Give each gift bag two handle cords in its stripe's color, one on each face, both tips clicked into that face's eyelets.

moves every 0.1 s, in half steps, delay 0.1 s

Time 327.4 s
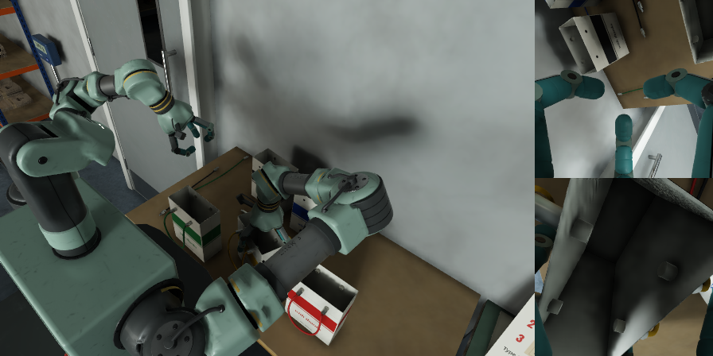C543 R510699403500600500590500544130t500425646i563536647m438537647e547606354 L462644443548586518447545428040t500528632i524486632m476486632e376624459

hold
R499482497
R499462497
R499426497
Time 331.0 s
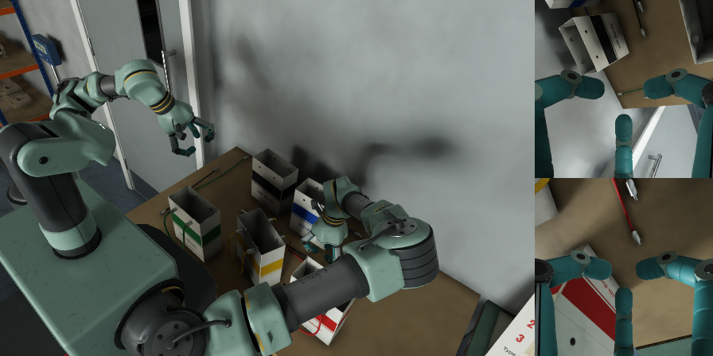C543 R552703394500600499599500486026t500479632i518510633m482510633e561611332 L462644443548586518447545428040t500528632i524486632m476486632e376624459

R518572492502508501500e507570503
R510538496
hold
R501502498501500498500
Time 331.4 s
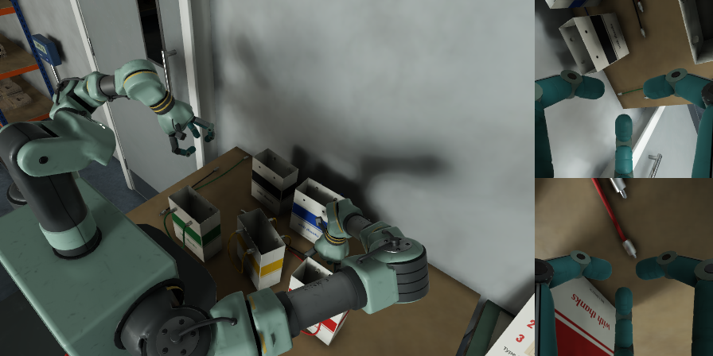C543 R556718393499600500598501481026t500479632i518510633m482510633e563623332 L462644443548586518447545428040t500528632i524486632m476486632e376624459

hold
hold
hold
hold
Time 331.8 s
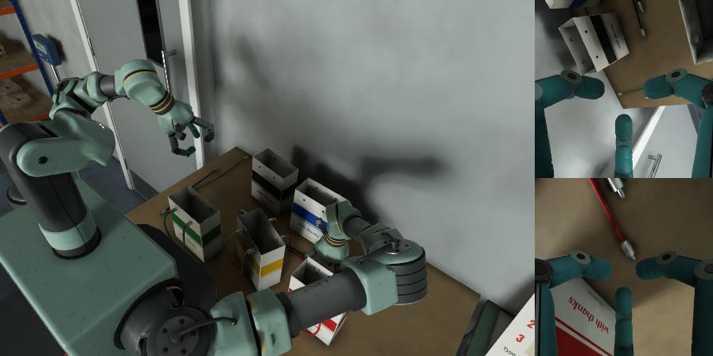C543 R556719393500600500598500481026t500479632i518510633m482510633e563624332 L462644443548586518447545428040t500528632i524486632m476486632e376624459

R498506499
R498516499
R498538499500498500500
R499552502
R499560502
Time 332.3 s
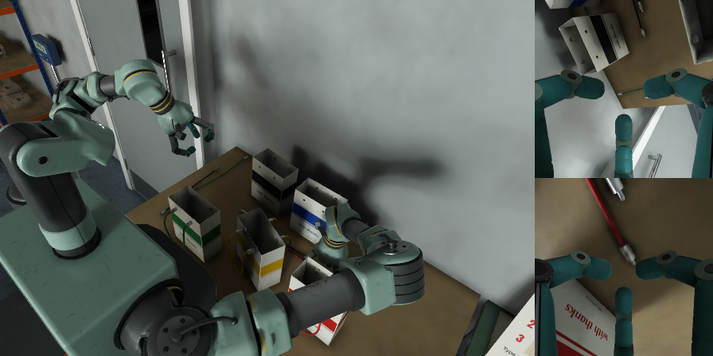C543 R556723393500600500598500482026t500479632i518510633m482510633e563625333 L462644443548586518447545428040t500528632i524486632m476486632e376624459

R499556502t500504500i496498500m504498500
R501542498t500505500
R499530497t500505500i495498500m505497500
R501514498t500504500i495497500m505497500
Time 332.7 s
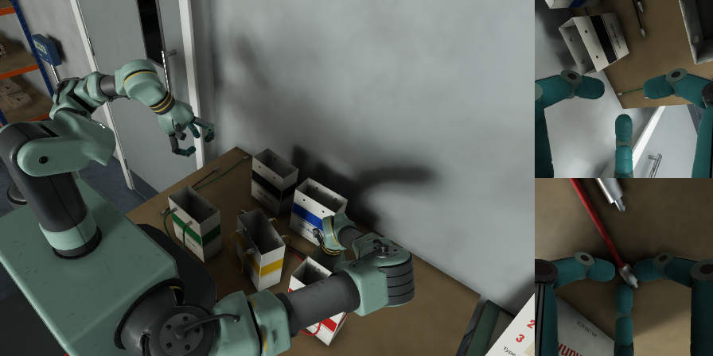C543 R557733394500600500598500482019t500483632i515509633m485509633e562633335 L462644443548586518447545428040t500528632i524486632m476486632e376624459

Rt500504500i496497500m505497500
Rt500504500i500500499m500500499
Rt500501499i497498498m503499498
Rt500503498i494496497m506497497
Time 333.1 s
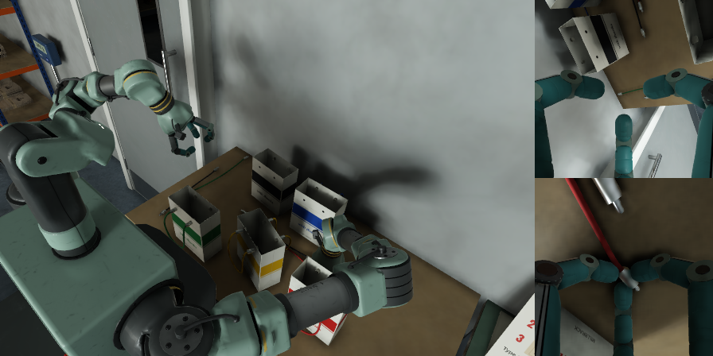C543 R556734394500600500598500482014t500486633i514508633m487507633e561634336 L462644443548586518447545428040t500528632i524486632m476486632e376624459

R499500497t500504497i491494495m509496495
hold
R497498497m507498496
R497492497i491494495
R496482499
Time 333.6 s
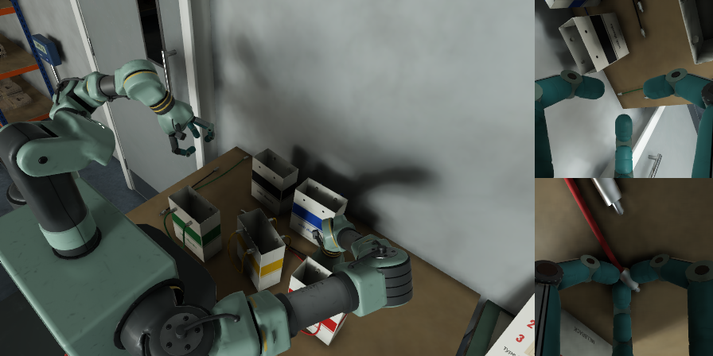C543 R557734394500600500598500482010t500487632i513508633m490503631e561634336 L462644443548586518447545428040t500528632i524486632m476486632e376624459

R495456502t500504498
R489430506
R483400510
R474382516m507500496
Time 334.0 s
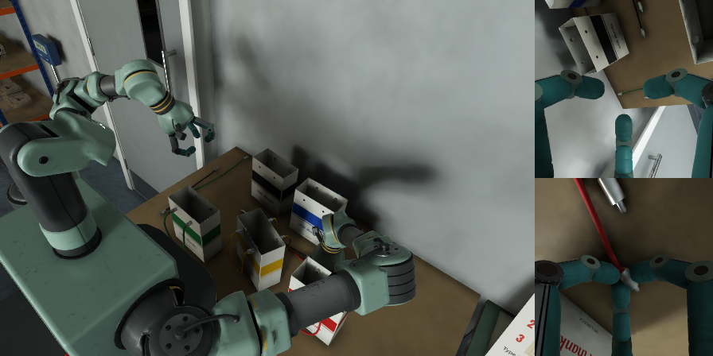C543 R556728394500600500598500482010t500487632i512508633m490502631e562630335 L462644443548586518447545428040t500528632i524486632m476486632e376624459

R466372525t500504497i491494494
R457372532
R447378541
R438386546t500504498
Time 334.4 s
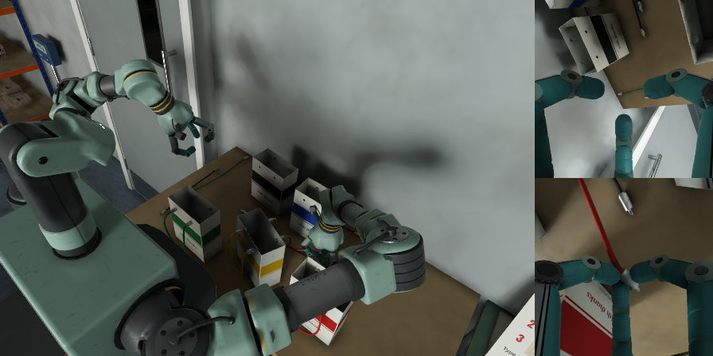C543 R551708398500600500598500482009t500487631i512508633m490502631e561617335 L462644443548586518447545428040t500528632i524486632m476486632e376624459

R431396554
R424404560
R417414566
R411422570m507500497
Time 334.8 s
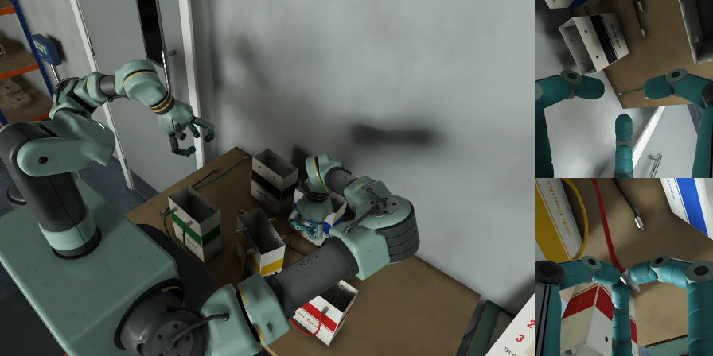C543 R540690408500600500598500482009t500488631i512509633m490502631e555606343 L462644443548586518447545428040t500528632i524486632m476486632e376624459

R406434574
R402444577
R402454577502498501500
R406458574
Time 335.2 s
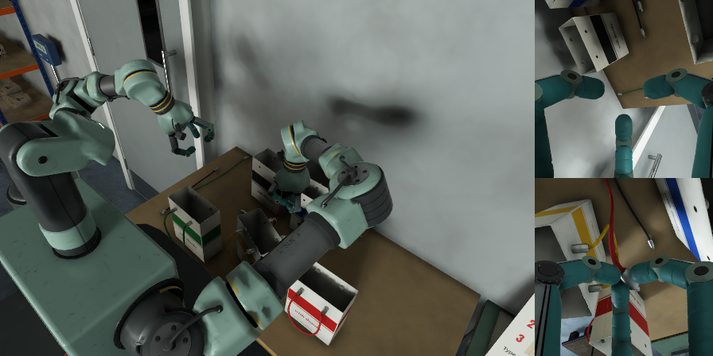C543 R524678421500600500598500482009t500488631i512509633m490502631e544600355 L462644443548586518447545428040t500528632i524486632m476486632e376624459

R422448561506500500500
R439434544509502499500
R465410523513504499500
R481394505516508502500
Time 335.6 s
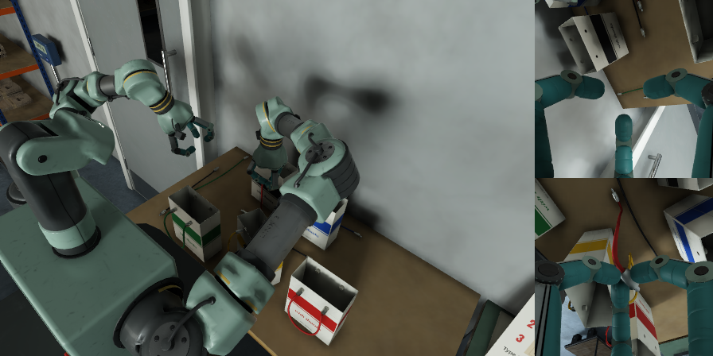C543 R509669433500600502598500482009t500488631i512509633m490502631e532597365 L462644444548586518448545428040t500528632i524486632m476486632e376624459

R495382491521514506500
R500378485521522513500
R504378480522530520500e521448444 L501498496
R503378477520536525500e524456441 L506500496502500501500
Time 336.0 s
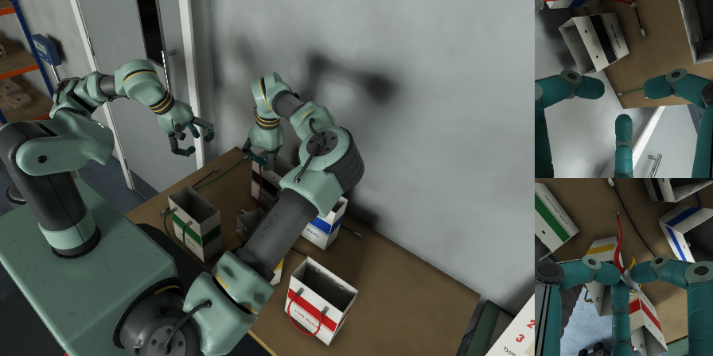C543 R507651434498599513597505475009t500488631i512509633m490502631e532587359 L462644443548586518447545428040t500528632i524486632m476486632e376624459

R503378475520542532500 L519504490504504501500
R502378473518546535500 L535510482505506504500
R505378472516548541500 L559518472507512505500
R506382470514548545500 L579526465510514506500
